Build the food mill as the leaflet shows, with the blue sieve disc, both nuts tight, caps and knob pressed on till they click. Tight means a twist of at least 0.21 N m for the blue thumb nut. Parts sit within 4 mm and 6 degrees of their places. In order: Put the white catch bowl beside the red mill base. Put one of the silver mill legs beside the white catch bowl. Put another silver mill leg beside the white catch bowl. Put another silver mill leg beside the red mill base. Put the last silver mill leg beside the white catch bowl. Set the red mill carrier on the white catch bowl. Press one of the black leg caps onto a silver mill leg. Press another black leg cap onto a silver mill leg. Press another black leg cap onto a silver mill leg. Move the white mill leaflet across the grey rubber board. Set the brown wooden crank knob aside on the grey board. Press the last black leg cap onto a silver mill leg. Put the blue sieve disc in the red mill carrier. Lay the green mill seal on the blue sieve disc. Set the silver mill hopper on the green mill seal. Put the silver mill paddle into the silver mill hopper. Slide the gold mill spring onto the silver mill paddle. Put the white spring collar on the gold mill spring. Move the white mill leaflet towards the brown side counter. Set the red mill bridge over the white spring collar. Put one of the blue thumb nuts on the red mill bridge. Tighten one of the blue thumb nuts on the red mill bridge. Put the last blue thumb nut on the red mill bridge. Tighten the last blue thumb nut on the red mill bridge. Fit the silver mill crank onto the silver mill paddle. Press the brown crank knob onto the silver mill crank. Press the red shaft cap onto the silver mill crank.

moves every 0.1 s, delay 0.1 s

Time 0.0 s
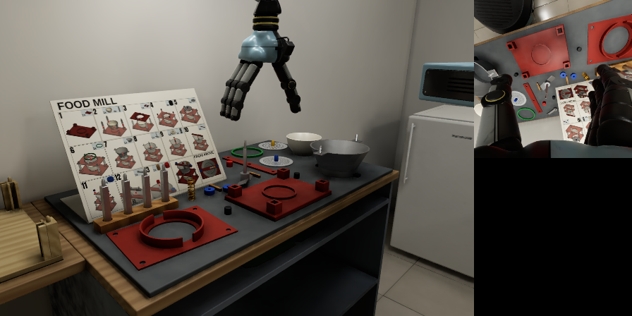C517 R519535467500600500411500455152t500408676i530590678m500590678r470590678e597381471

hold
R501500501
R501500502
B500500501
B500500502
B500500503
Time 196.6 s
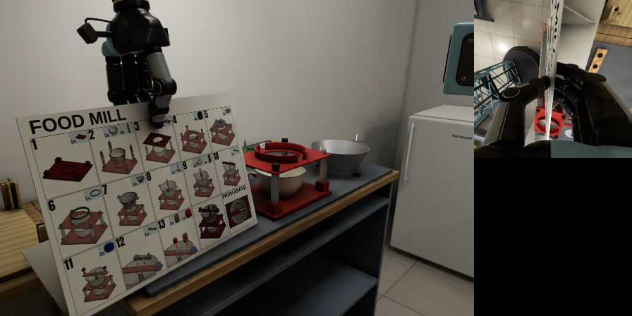C517 R464530406514598489423518562000t500485675i530507676m500505678r470505678e532377407

R492504507t500511496i500495498m500493497r500495498
R492505507t500509496i500496498
R492505507m500494497r500496498
R492505507t500508497m500494498
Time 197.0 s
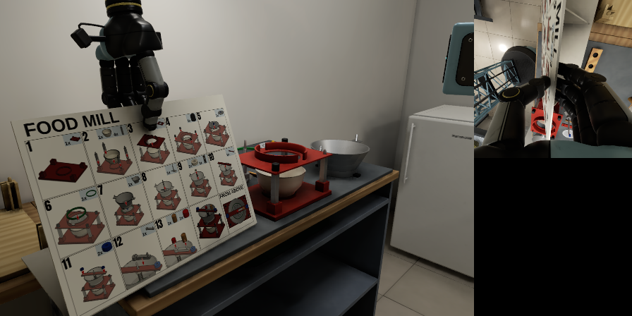C517 R461532409514598489424518562000t500484675i530507677m500506678r470505678e530379409

R492506507i500497498
R493506507t500507497
R493506507
R493506506
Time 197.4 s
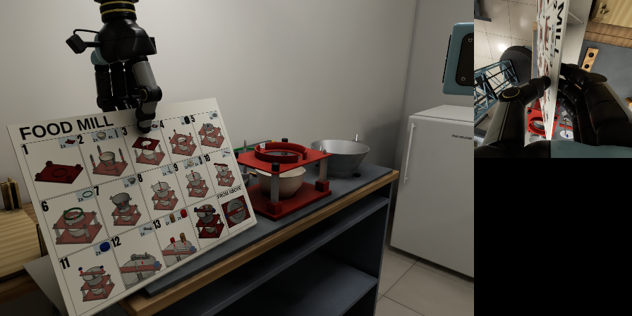C517 R457534412514598489423518562000t500484675i530508677m500506678r470506678e527383411

R496504504t500507498
R499502501
Rt500506498m500494497
hold
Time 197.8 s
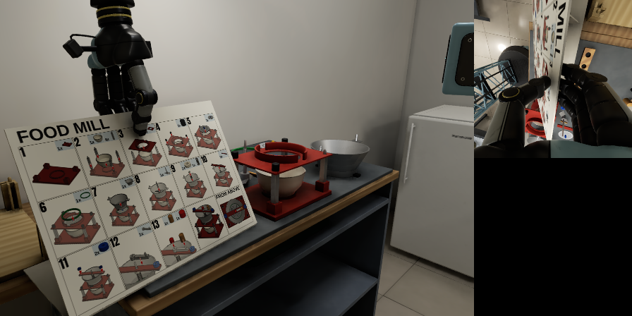C517 R455535414514598489423518562000t500484675i530508677m500506678r470506678e526384411

hold
Ri500497499m500495498r500497499
R501501499t500496502i500512505m500507502r500511503
Rt500468509i500545509m500529507r500543509
Rt500442507i500591496m500558506r500586498
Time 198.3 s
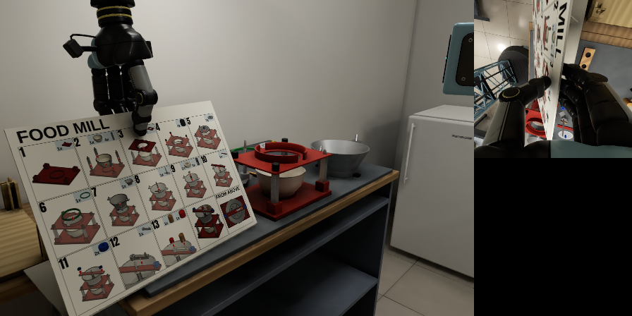C517 R455535414514598489423518562004t500483676i530514679m500510679r470511680e526384411

Rt500434501i500592484m500566501r500597482
Rt500450494i500565478r500570477
Rt500469492i500530483m500533492
Rt500484494i500514490m500517494r500516489
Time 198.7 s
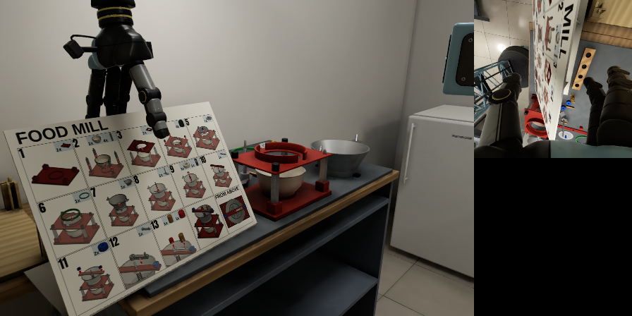C517 R455535413514598489423518562142t500415679i530613666m500580682r470613666e526384411

Ri500512490r500512490
R500499500t500498498m500502498
R500492500t500503499m500496500
R500484500t500507499m500492500r500502498
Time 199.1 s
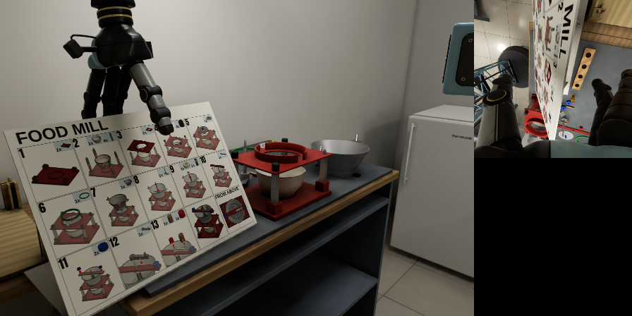C517 R455534413514598489423518562152t500410677i530624657m500588678r470624657e526384411

R500479500t500509499m500491500
R501479501t500510499m500490499
R499478503500499500500t500509499m500490499
R498476505501497500500t500508500m500490500
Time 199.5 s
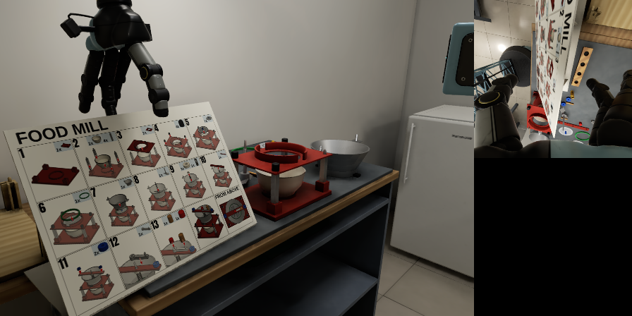C517 R455525414513598489423517562130t500421676i530625657m500575678r470624657e531379410

R496475510502495500500t500507500m500490500
R494478515502493499500t500506500m500489500
R490489524503489499500t500507500m500488500
R487501531504485500500t500507500m500488500
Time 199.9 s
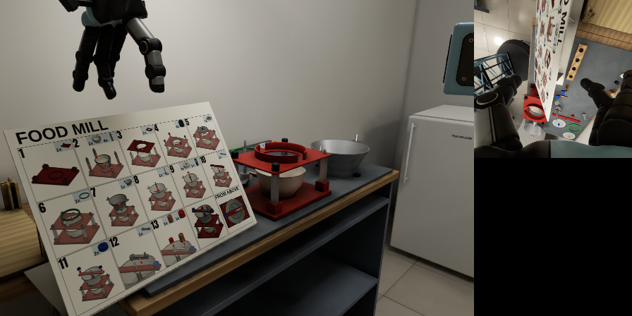C517 R453516419514599493418516555112t500428676i530625657m500564678r470624657e533377411

R486509534504483500500t500508500m500489500
R486512534504483500500t500509500m500489500
R487514535505484501500t500509500m500489500
R487516534505484502500t500509500m500488500
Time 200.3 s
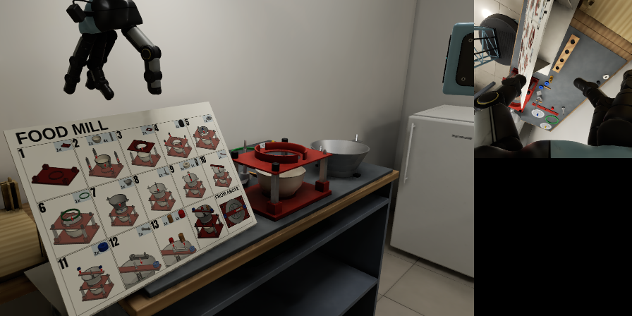C517 R446521436514599503406513531087t500438676i530625657m500548678r470624657e527384416

R487516533505484502500t500509500m500488500
R487516534505484502500t500509500m500488500
R487516534504484503500t500509500m500495500
R487517534504484503500t500510500m500495500
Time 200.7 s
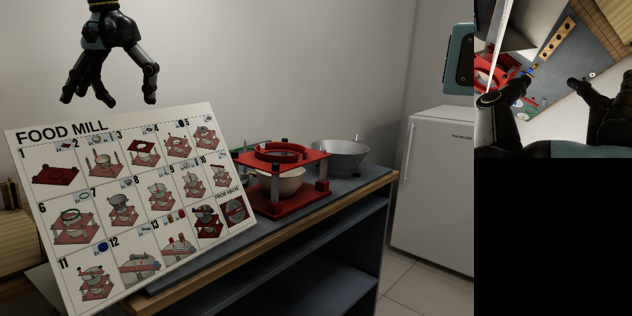C517 R440528450510599511401509508065t500447676i530625657m500536678r470624657e523390422

R487516534504484503500t500511500m500496500
R487517533504483503500t500512500
R487516534504483504500t500512500
R488516534503484504500t500502499i500499501m500495499r500500501
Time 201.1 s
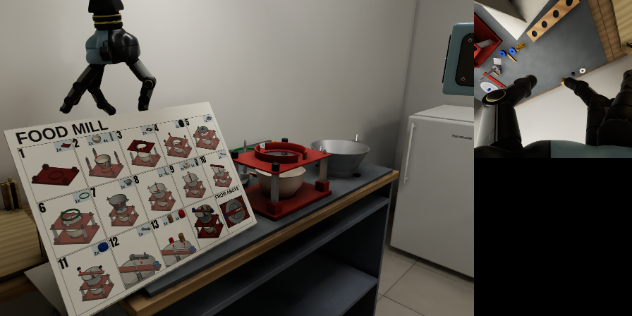C517 R433536465502598518402505483049t500460676i530625657m500532678r470624657e520397429

R488516534503484504500t500507498i500495504m500487497r500497503
R487516534503483504500t500503500i500500501m500501500r500500501
R488517534503483505500t500504500m500499500
R488517534503484505500m500507502r500501499
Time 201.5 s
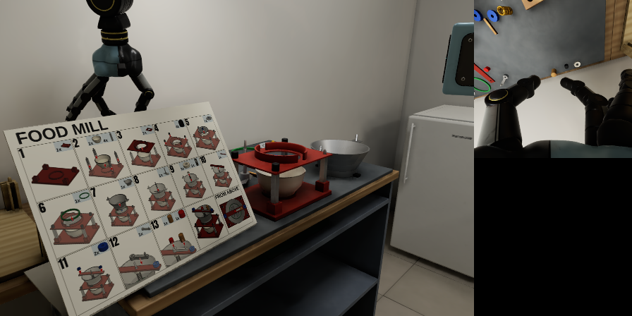C517 R428542478494598521407502462039t500464675i530623658m500526677r470624657e519402436

R488518533502484504500t500502500i500501499m500504501
R488521531502485504500r500502498
R489524530502486505500
R490526527501486505500
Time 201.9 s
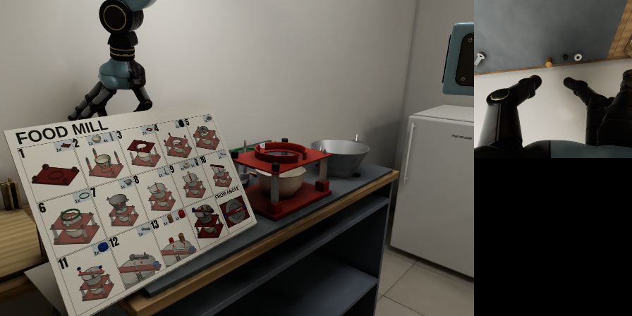C517 R421552494482596521420498440042t500466676i530624657m500531678r470622659e519413451

R493530523501488504500
R494534519500491503500
R494535512500494502500
R497534509501496502500
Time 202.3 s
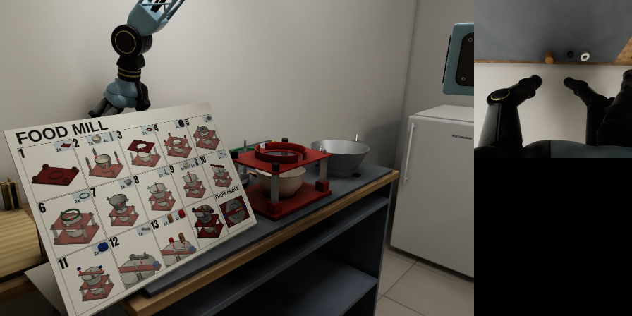C517 R418564502477596518429496429042t500466676i530625657m500531678r470622659e520423459

R498531505501497502500r500503497
R499527503
R500523501
R500518500
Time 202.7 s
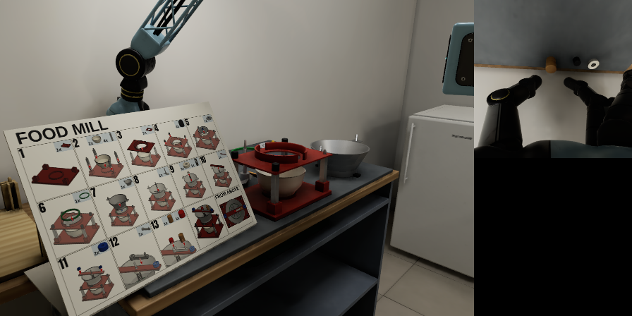C517 R417578504475595518432496427042t500466676i530625657m500531678r470622659e517436463

R500509500
hold
hold
hold
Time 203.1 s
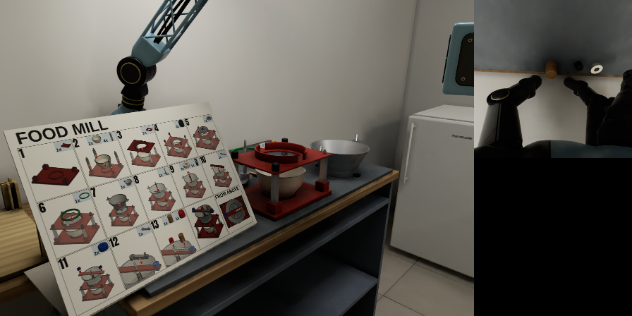C517 R417580504474595518432495427042t500466676i530625657m500531678r470622659e516438463

hold
R501511501
R502521501
R502525501
R501519501
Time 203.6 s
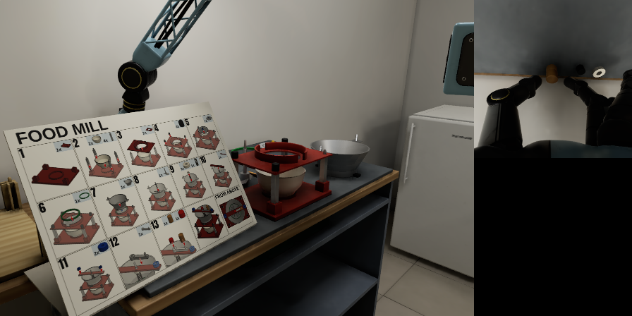C517 R418585504475595518432495427042t500466676i530625657m500531678r470622659e516441463

R501511500
hold
hold
hold
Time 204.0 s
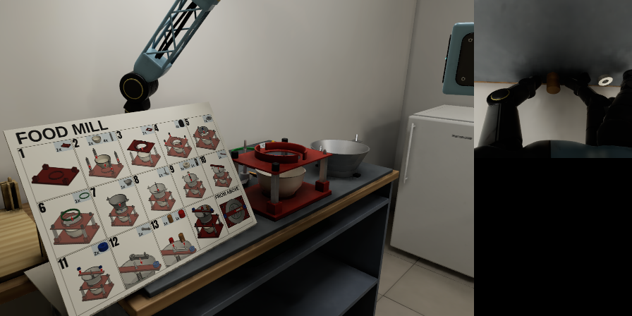C517 R418590505474595518432496427042t500466676i530625657m500531678r470622659e515445463

R500501500
R500503500
R500500500
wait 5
R500497499m500499500r500503498
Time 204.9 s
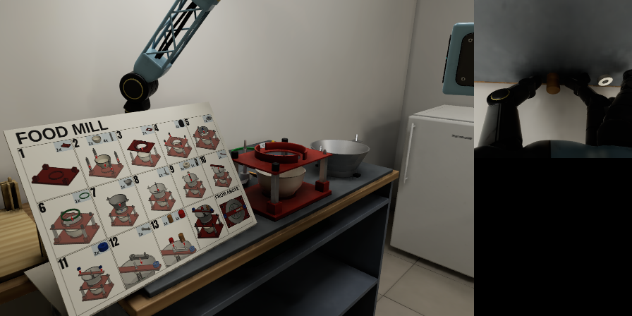C517 R418590505474595518432496427042t500466676i530625657m500531678r470622659e515445463

R500495499t500504500m500495500
hold
Rt500504500m500495500
Rt500504500m500495500
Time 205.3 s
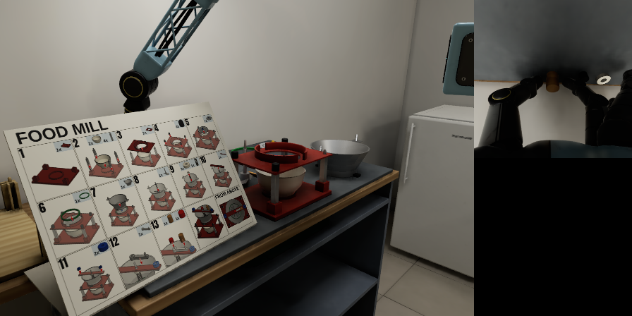C517 R418589504474595518432495427034t500470675i530625657m500527678r470624657e515444463

Rt500504500m500495500
Rt500504500m500495500
Rt500504501m500495500
Rt500504501m500495500
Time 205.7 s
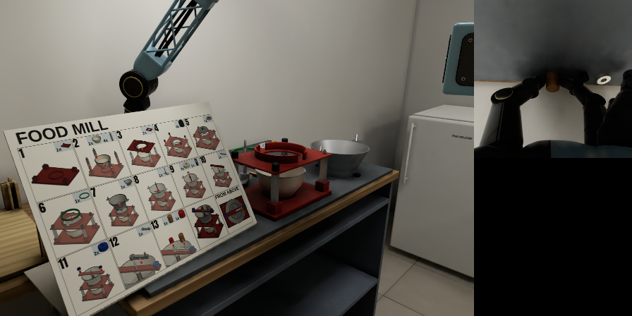C517 R418589504474595518432495427025t500474675i530625657m500522678r470625657e515444463

Rt500504500m500498500
Rt500504498i500499501m500493497r500499501
Rt500511495i500495505m500481492r500494505
Rt500518492i500493506m500470486r500493506
Rt500520492i500493506m500469485r500492506
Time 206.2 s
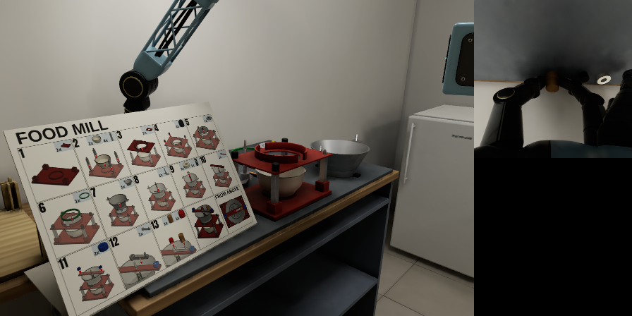C517 R418589504474595518432495427020t500476675i530623659m500519678r470622659e515444463

Ri500492506r500492506
Ri500492506r500492506
Ri500492506r500492505
Ri500492505r500492505
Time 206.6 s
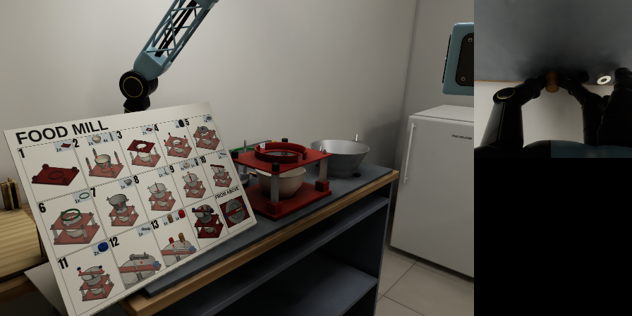C517 R418589504474595518432495427019t500477675i530613666m500519677r470612667e515444463

Ri500492505r500492505
R500498500i500493504r500492505
R501489500i500493504r500492505
R503480501i500494503r500492504
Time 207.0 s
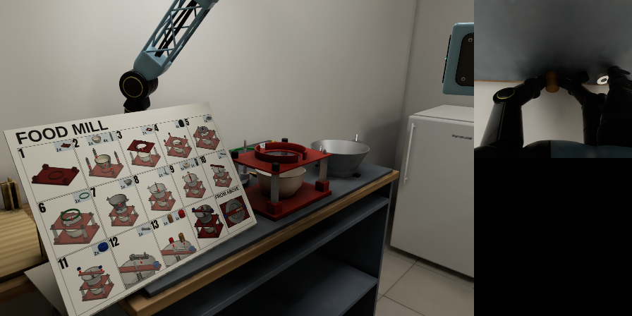C517 R418588504474595518432495427019t500477675i530604672m500519677r470603673e515443463

R511477506
R523481510i500496502
R536486517i500496501r500498501
R545491521
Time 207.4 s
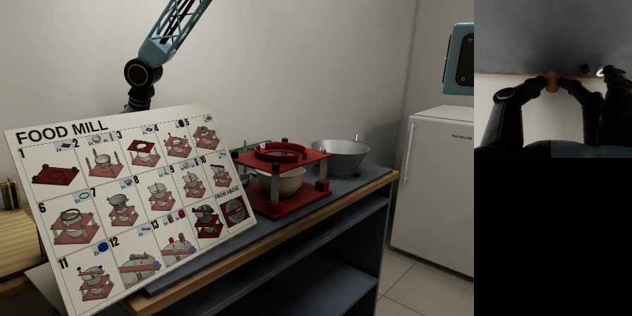C517 R425580508474595518432496427019t500477675i530598675m500519677r470596676e521431466

R550496523i500497501
R551499523
R551501523
R550501523
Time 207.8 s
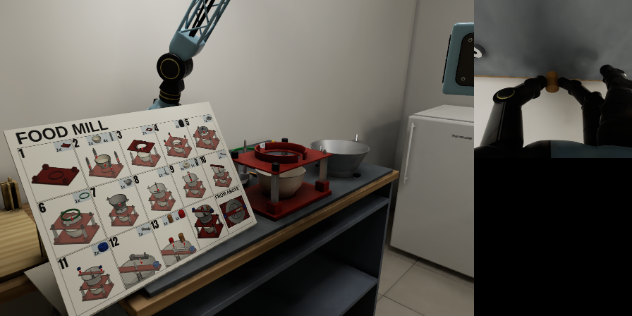C517 R446578518474595518432495427019t500477675i530595676m500519677r470595676e532422475

R550501523
R551501523
R551500523
R551501523
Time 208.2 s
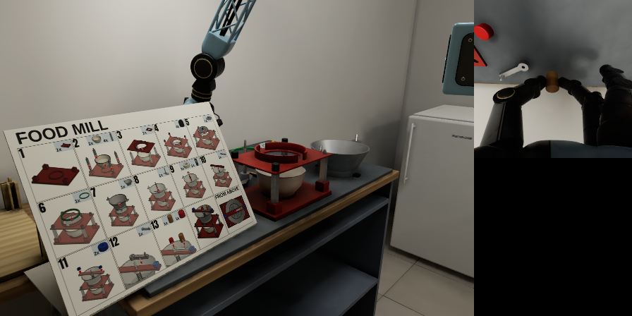C517 R468579528474595518432495427019t500477675i530594676m500519677r470595676e545417484

R550501524
R550501523
R550501523
R551501523
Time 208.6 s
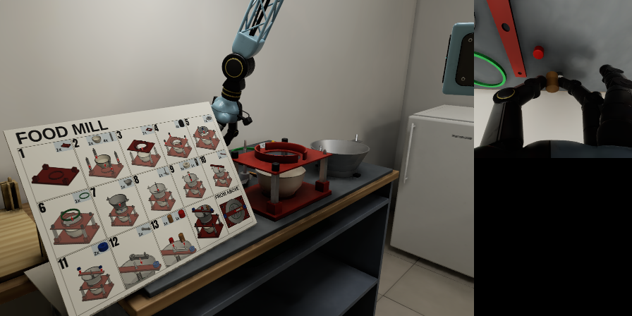C517 R489579539474595518432495427019t500477675i530594676m500519677r470595676e560415493

R551501523
R551500523
R551501523
R550501523
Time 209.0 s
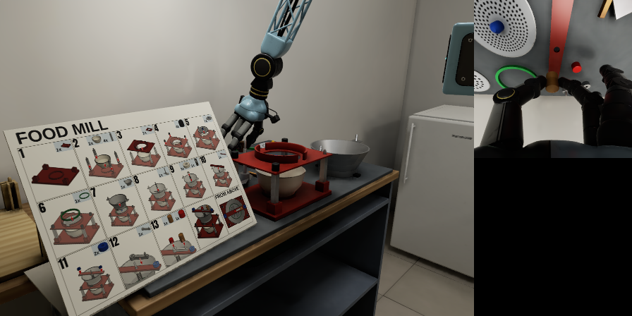C517 R511579549474595518432495427019t500477675i530594676m500519677r470595676e578414502

R550501523
R550501523
R551501523
R551501522
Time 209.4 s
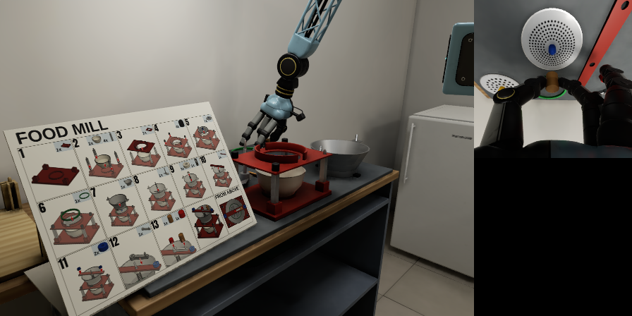C517 R533580560474595518432495427019t500477675i530594676m500519677r470595676e600416508

R551501522
R550502523
R547504522
R540507518
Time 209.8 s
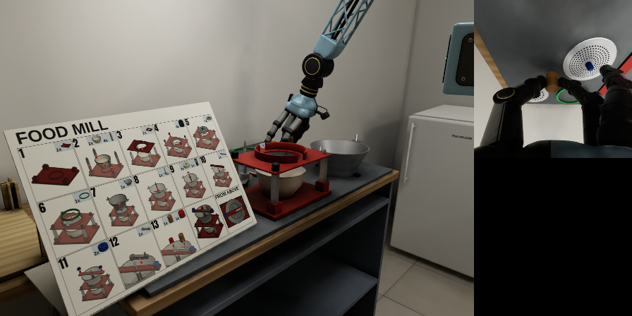C517 R554580570474595518432495427019t500477675i530594676m500519677r470595676e622421512

R527510512
R516512507
R506509503
hold
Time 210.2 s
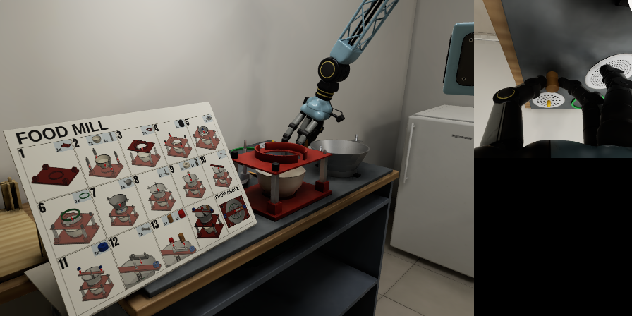C517 R565585575474595518432495427019t500477675i530594676m500519677r470595676e631426513

R500500500
R500499500500500499500
hold
hold
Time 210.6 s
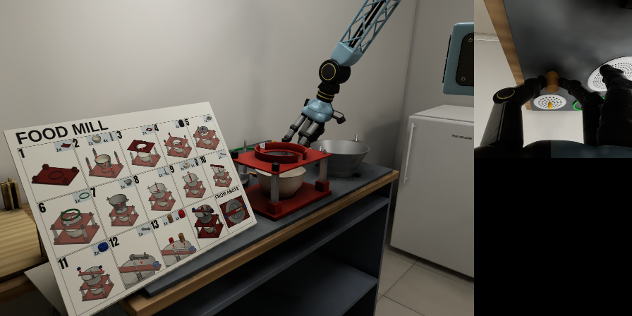C517 R565585575475595518432495427019t500477675i530594676m500519677r470595676e630426513

hold
R500501500
R500503499
R501504499
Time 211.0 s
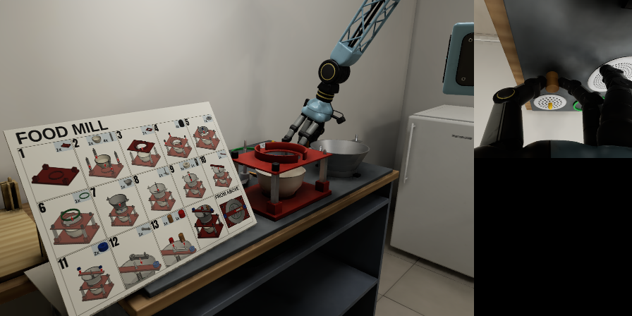C517 R565586575475595518432496427019t500477675i530594676m500519677r470595676e629427513

R501505500
R501505500
R500505499
R500504499
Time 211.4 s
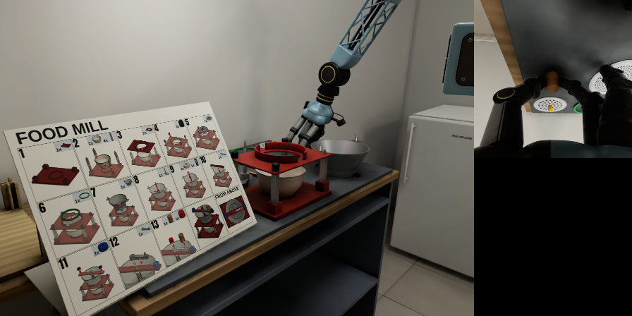C517 R565588575475595518432495427019t500477675i530594676m500519677r470595676e629428514

R501504499
R501505500
R501505500
R500500500
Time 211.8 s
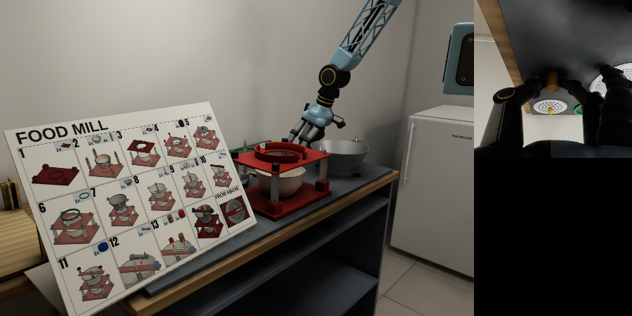C517 R566589575475595518432496427018t500477675i530594676m500519677r470595676e629429514

hold
hold
hold
hold
hold
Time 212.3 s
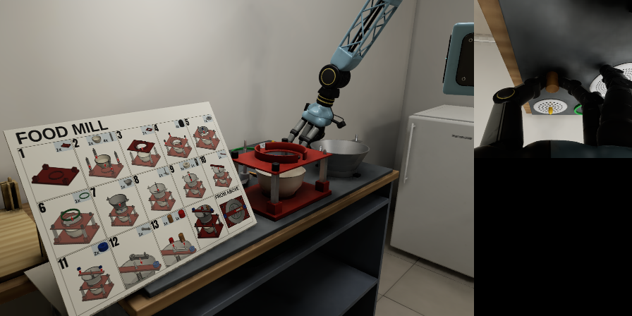C517 R566589575475595518432496427019t500477675i530594676m500519677r470595676e629429514

Rt500517494m500474489
R499500499t500507497m500489496
Rt500499500m500499500
Rm500501500
R500500500
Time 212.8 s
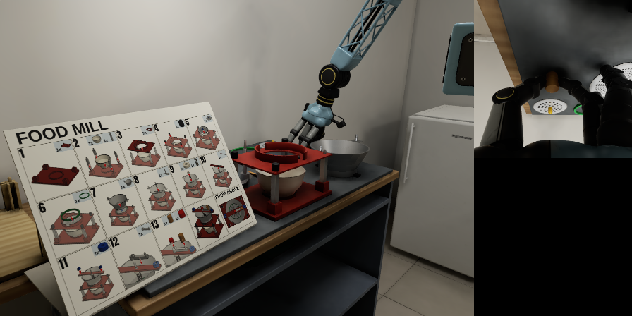C517 R565589575475595518432496427022t500475675i530594676m500520678r470595676e629429514

Rt500499500m500501500
Rt500498500m500502500
Rt500497500m500503500
hold
Ri500507497m500503500r500507497
Ri500518490r500517491
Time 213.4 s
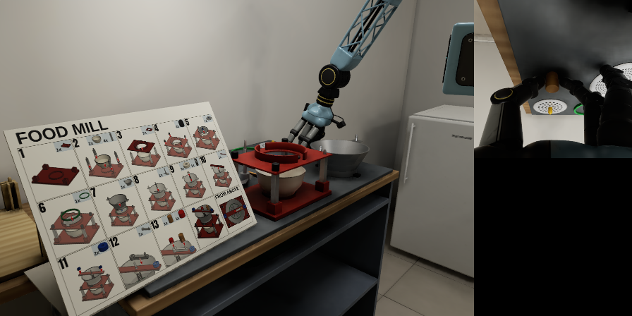C517 R565589575475595518432496427028t500472675i530595676m500523678r470595676e629429514

R500495500i500520489m500502500r500522486
R500489500i500518488r500519487
R500484500i500513490r500512491
R499481499i500509492r500508493
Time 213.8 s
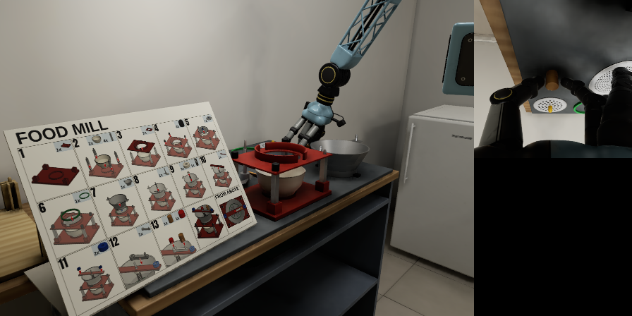C517 R565587575475595518432495427030t500472675i530615665m500525678r470616664e629427514

R487481494500499500500r500505496
R472484486500498500500i500504497
R459490480500497500500r500502498
R452496477500496500500
